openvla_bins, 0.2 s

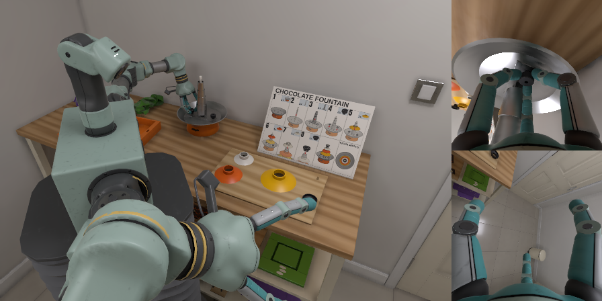R 71 141 439, 69 20 70, 70 8 -71, 142, tips 0 -82 147, 71 41 147, -71 41 147. L -172 -204 1502, 23 85 48, -48 -34 81, 20, tips 0 18 146, 14 -10 145, -17 -8 146. Camera 820, 0 -81 -59

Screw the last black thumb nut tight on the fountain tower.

128 128 128 128 128 128 255 128 128 128 128 128 128 128 128 128 128 129 128 120 101 112 38 128 135 131 136 122 132 118 123 133
